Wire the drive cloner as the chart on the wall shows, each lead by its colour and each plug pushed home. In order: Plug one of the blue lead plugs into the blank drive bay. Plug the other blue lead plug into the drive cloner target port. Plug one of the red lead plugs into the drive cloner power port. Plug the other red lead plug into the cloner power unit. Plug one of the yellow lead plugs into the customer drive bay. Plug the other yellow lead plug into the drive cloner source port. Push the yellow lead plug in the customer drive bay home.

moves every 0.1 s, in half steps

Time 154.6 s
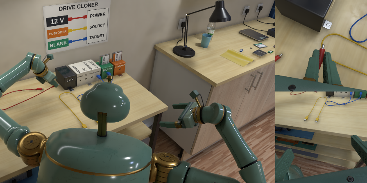C535 R550679474428550547549489586110e618685390 L418714560532584544580500440009e363690476

L539498509500462500500
L539498511501462498500
L538498513502462501500
L536496512502462501500e530478532
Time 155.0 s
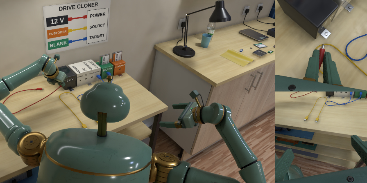C535 R550679474428550547549489586110e618686390 L425714562521584551592500461009e367688482

L536496512500460500500e534476533
L535498514500460500500e536480534
L535500516500462500500e545480539
L536498519502462501500
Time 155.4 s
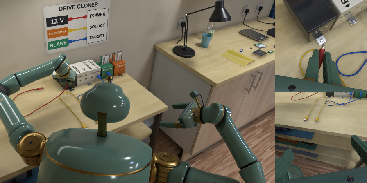C535 R550679474428550547549489586110e618686390 L433714566505584554600500491009e375683489

L536496519502462501500
L535496520502462501500
L532498522500460500500
L532498522500460500500
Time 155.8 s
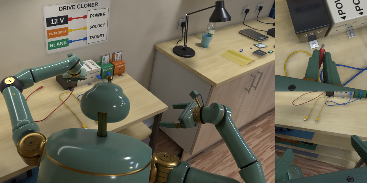C535 R550679474428550547549489586110e618686390 L440714570490584554598500520009e387679497

L532498523502462501500
L532496523502462501500
L529496525502462501500
L526498521500462500500
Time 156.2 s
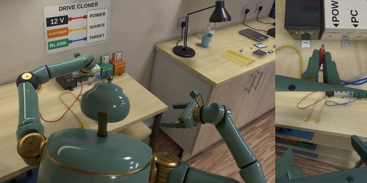C535 R550679474428550548549489586110e618686390 L447714576475584549589500546009e402676503

L521500517502464501500
L516508515502472501500
L514518519502482501500
L507528520500492500500
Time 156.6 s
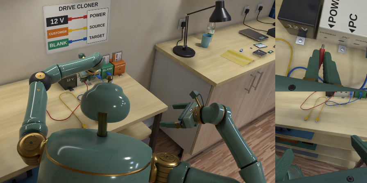C535 R550679474428550547549489586110e618686390 L450716579467584544580500561009e414676507

L500534515
L494526509
L495512502
hold
